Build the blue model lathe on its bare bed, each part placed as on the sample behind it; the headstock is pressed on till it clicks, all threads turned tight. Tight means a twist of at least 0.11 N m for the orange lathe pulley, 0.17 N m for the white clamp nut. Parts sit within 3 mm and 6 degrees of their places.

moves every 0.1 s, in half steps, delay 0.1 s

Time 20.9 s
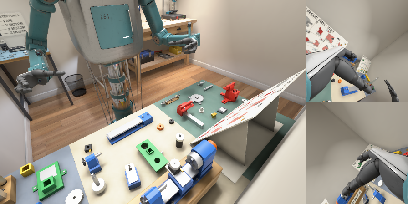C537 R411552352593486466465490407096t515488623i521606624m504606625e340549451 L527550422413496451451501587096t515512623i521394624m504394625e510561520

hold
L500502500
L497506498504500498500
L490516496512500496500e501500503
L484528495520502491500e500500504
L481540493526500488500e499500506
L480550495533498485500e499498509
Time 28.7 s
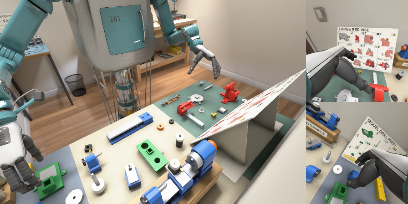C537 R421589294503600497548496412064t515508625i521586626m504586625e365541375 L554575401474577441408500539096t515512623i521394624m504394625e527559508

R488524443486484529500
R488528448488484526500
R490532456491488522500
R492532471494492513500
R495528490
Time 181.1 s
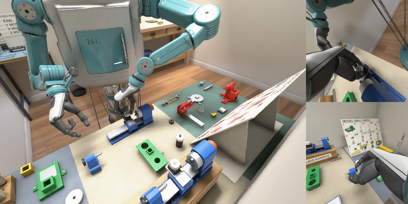C537 R436589333563576486478500402020t516523625i515572625m507544574e359581407 L467604368505599484594500533020t516471624i524437625m507437626e549523402

L500500498511468505500t500503500i500497500m500497500
L500500498513446507500t500504500i500495500m500496499e507546524
L502500498512430509500t500502500i500497500m500496499
L502500498510424510500i500499500m500499500
L503500497508422510500m500498500
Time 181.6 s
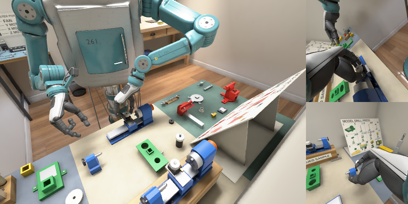C537 R436589333563576486478500402020t516523625i515572625m507544574e359581407 L467604369503600497568500573026t516474624i524433625m507433625e550535409

L500500498505422507500m500499500e478562516
L498498500502422502500i500499500
L498498500500422500500t499500500
L498500500498422500500m500501500e443556491
L500502500498422500500
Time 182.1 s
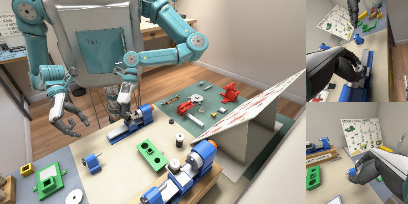C537 R436589333563576486478500402020t516523625i515572625m507544574e359581407 L467604368500600499497501600027t515474624i524432625m507432626e540551410

L498500500500424500500t500498500i500502500m500503500
L498502502500438498500t500496500i500504500m500506500e441540487
L498500500500454498500i500504500
L500500500500476498500t500496500i500504500
L500500500500490500500t500499500i499500500m500501499
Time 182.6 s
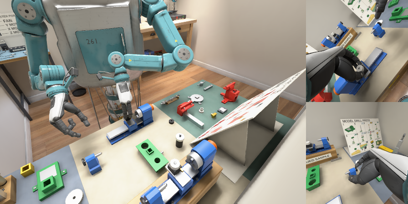C537 R436589333563576486478500402020t516523625i515572625m507544574e359581407 L467604368500600500456500590019t515470624i524436625m507437626e528560408

Lt500495498i499502499m499503498
Lt501490497i499504498m499506497
Lt501489497i499506499
Lt501489497i499506499m500506498
Lm500506498
Lt501488497i499507498m500507498
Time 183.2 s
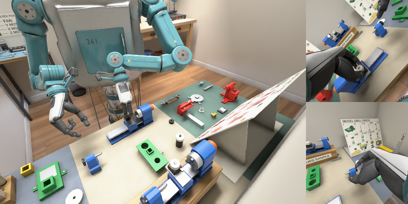C537 R436589333563576486478500402020t516523625i515572625m507544574e359581407 L467604368500600499455500590016t515468624i523437625m506438625e527560408

hold
L500500502502512498500
L500500502502532498500t501487496i499507498m500507497
L502500500500556500500
L502500500500580502500e575444511
L502500500500596500500
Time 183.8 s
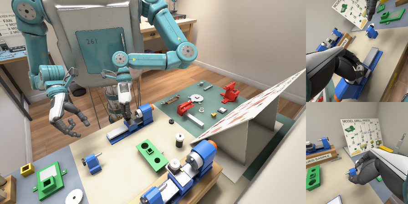C537 R436589333563576486478500402020t516523625i515572625m507544574e359581407 L467604368500600500491500600016t516468624i523437625m507439625e537554409

L502500502500604500500
L502500502502604500500e563418504
L502502502502604500500
L500502502502598502500
L499500504502588502500e502402453
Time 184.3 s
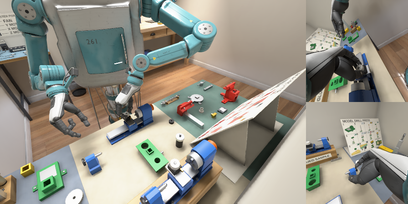C537 R436589333563576486478500402020t516523625i515572625m507544574e359581407 L468604368501600499574500568016t516468624i523437625m507438625e551533408

L499500504502578502500t499490497m500506498
L502500502502566500500t500496499i500503499m500503499e463400436
L502500500502552500500t501500500i500499500m500501500e465436455
L502500500500536500500t501501500i500498500m500499500
L502500502500518500500t501502500i500498500m500498500
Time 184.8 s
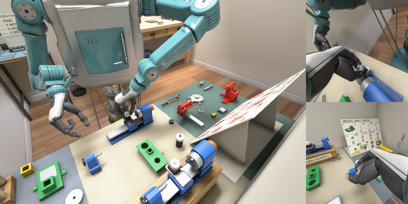C537 R436589333563576486478500402020t516523625i515572625m507544574e359581407 L468604368499600499598501519019t515469624i524435625m507436626e545514396

L502500502500496498500t501500500i499500500m500500499e507512508
L499502504502472498500t500502500i500498500m500499499e518528520
L497502505502452500500t500502500m500498499e533566546
L498500502500434500500
L502500498498422500500
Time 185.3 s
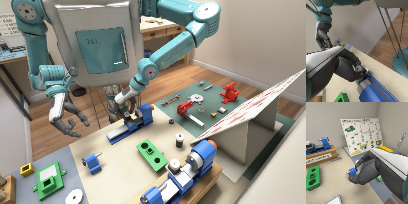C537 R436589333563576486478500402020t516523625i515572625m507544574e359581407 L467604369500600501585499553024t516472624i524433625m507433625e550526404

L503500497498412500500
L500500498498402500500m500501500
L498498498498398500500
L498498498498398500500e442582502
L498500500500398500500
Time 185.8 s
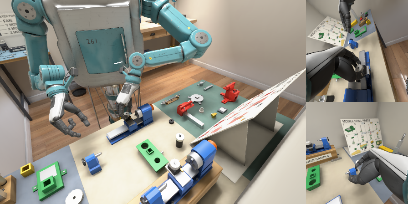C537 R436589333563576486478500402020t516523625i515572625m507544574e359581407 L468604368500600500523500597024t516472624i524432625m507433625e544550413

L498500500500400500500i500502500m500501501e416568483
L498500502500416498500t500497501i500505500m500504501
L498500502500438498500i500505500m500505500
L498502502500464498500t500499500i500502500m500501499
L498502502500488498500t500498499i500502499m500501499
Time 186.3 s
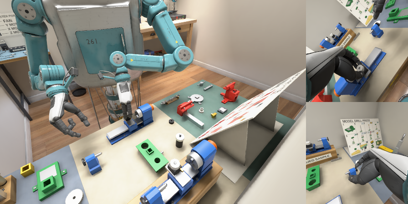C537 R436589333563576486478500402020t516523625i515572625m507544574e359581407 L467604368500600500458500591019t515470625i524436626m507437625e528562411

L500500502500516498500t501493498i499503499m500503499
L500500500500540500500t501491497i499505498m500504498
L500500500500568500500e564454506
L500500500500588500500t500491497i499507498m500505498
L500500500500600500500t500490498e582426510
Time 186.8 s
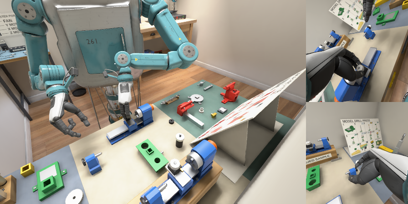C537 R436589333563576486478500402020t516523625i515572625m507544574e359581407 L468604368501600500509500600016t516468623i524436625m507438624e539555412

L500500502500602502500t500489497i499508498m499506498
L502500502502602502500t500487496
L501500504502602500500i499508498e538412478
L500500502502592500500m500507498
L500500502502582502500t500489497
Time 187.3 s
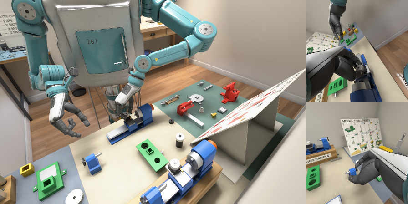C537 R436589333563576486478500402020t516523625i515572625m507544574e359581407 L468604368501600499578500563015t516467623i524436625m506438625e551534409

L499500504502574502500t500493498i499506498m500505498
L502500502502564500500t500498500i500501500m500501500
L502500500500548500500t501500500i500499500m500499500
L500500500500526500500t501501500i500498500m500499500e484474480
L500500502500504500500t500499500i500500499m500501500
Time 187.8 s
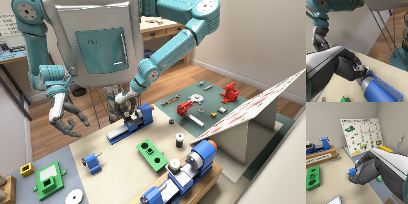C537 R436589333563576486478500402020t516523625i515572625m507544574e359581407 L468604368499600499598501519018t516469624i524435625m506436625e546517398

L499500504502480498500t500500499i500499500m500500499e508512510
L497500503502458498500t500502499i500498500m500498499e525548534
L497502503502438500500e534586561
L500500500500426500500t500502500
L502500498498414498500t500501500m500499500
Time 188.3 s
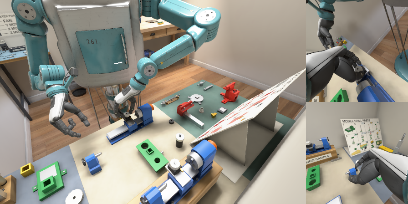C537 R436589333563576486478500402020t516523625i515572625m507544574e359581407 L467604369500600501583499555023t515471623i524433625m505433625e551531407

L503500497498404500500
L501500496498398500500
L500498498498398500500m500501500e447582507
L498498500498396500500
L498498500498396500500t500504501m501499500e417572486
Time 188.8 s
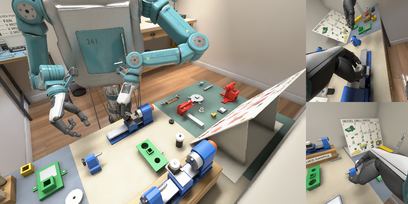C537 R436589333563576486478500402020t516523625i515572625m507544574e359581407 L468604369500600501510500600023t515471623i524433625m505433625e541553413

L498500500498410498500t500499501i500504500m501504500
L498500500500430498500
L500502502500456498500i500504500
L500500502500480498500i499500500m500500501
Lt500497499i499502499m500501499
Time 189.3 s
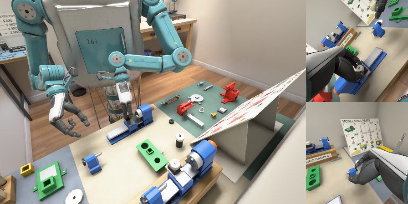C537 R436589333563576486478500402020t516523625i515572625m507544574e359581407 L467604369500600500457500590020t515471624i524435626m507436625e527563411

Lt500492498i499505499m500504499
Lt501489497i499507498m500505498
Lt501492498i499506499m500503499
Lt501492498i499506498m500504498
Lm500504499
hold
L500502500498506500500
L500502502498522500500
L500500502500544498500e543470501
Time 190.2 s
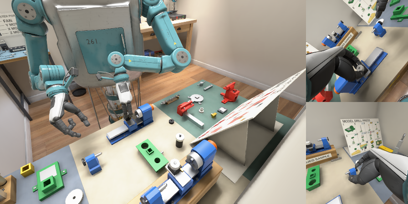C537 R436589333563576486478500402020t516523625i515572625m507544574e359581407 L467604368501600499460501592017t515469624i524436625m507438625e529562412

L500502500500572498500
L500502500500592500500t500491498i499507499
L502500502502600500500t500492498i499506499e582426510
L502500502502602500500t500490497i499507498
L500502502502604500500t500489497i499509498m499505498
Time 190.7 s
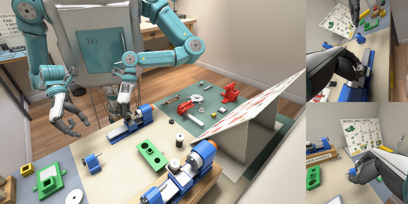C537 R436589333563576486478500402020t516523625i515572625m507544574e359581407 L468604368502600499531500595016t516468624i524436626m507437625e547546413

L499502504502600500500t501488496i499509497m499506497e534410475
L500502502502590500500
L500502502504582501500m500507497
L500500502502572500500t501494499i499505499m500504499
L502500502502562500500t500499500i500500501m500500501
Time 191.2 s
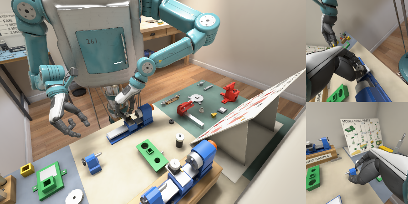C537 R436589333563576486478500402020t516523625i515572625m507544574e359581407 L468604368501600499593500536016t515468623i524437625m506437625e549523402

L502500502502544500500t500501500i500499500m500499500
L500500500500524500500t500501500i500498500m500499500
L500502502500500500500t500499499i500500499m500501499
L500502502500474498500t500500499m500500499e513518515
L497500503502452498500t500503500i500498500m500498500e528556541
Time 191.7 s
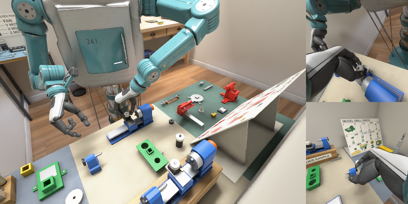C537 R436589333563576486478500402020t516523625i515572625m507544574e359581407 L468604368500600499598500521019t515469623i524435625m505435625e547518399

L500500502500436500500m500497500e533592563
L502500500498424500500
L502500498498412500500t501500500
L501500496498404502500t500499500
L498500498498398502500e462586524
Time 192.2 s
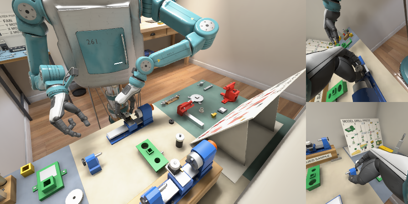C537 R436589333563576486478500402020t516523625i515572625m507544574e359581407 L468604369501600500566499575024t516471623i524433625m505432625e550542413

L498500498498398502500t499500500i500499500m500501500
L498498498498398500500t500501500
L498500500498398500500t500502501i500502500m501501500e415572485
L498500502498414500500t500498501i500506500m501505500
L498500502500436498500
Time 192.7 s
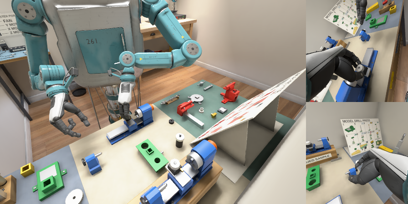C537 R436589333563576486478500402020t516523625i515572625m507544574e359581407 L468604368500600499481501598024t515472624i524433626m506433625e532560413

L498502502500462498500t500501500i500501500m501500500
L498502502t500497499i499502499m500500499
L500500502500512500500t501493498i499504499m500502499
L500500500500538500500t501494498i499504499m499502499
L502500500500566498500e563456504
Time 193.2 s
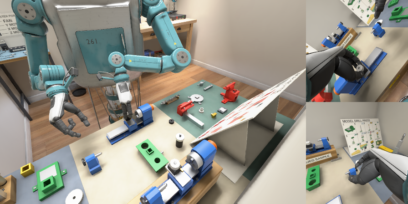C537 R436589333563576486478500402020t516523625i515572625m507544574e359581407 L467604368501600499470501595017t516468624i524436626m506436625e530562413

L502500500502588498500t500495498i499505498m500502499
L502500500502598500500t499494498m500503499e582426508
L500500502502602500500t499492498i499506498
L500500502502602500500t499490498m500504499
L500500502502602500500t500489497i499507498m500504498e541410480
